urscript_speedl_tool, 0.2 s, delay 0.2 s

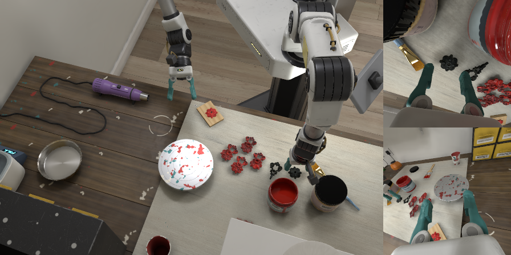R -91 1071 701, 2 38 -93, -100 0 -3, 60. L 272 1215 512, 0 100 0, -100 0 5, 50. Camera 1256, -5 88 48, 100 6 0

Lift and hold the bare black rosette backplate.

speedl(in_tool([0.000, 0.000, 0.000, 0.00, 0.00, 0.00]), a=5) # right
rq_move(43) # right
speedl(in_tool([0.006, 0.005, 0.038, 0.00, 0.00, 0.00]), a=5) # left
rq_move(88) # left
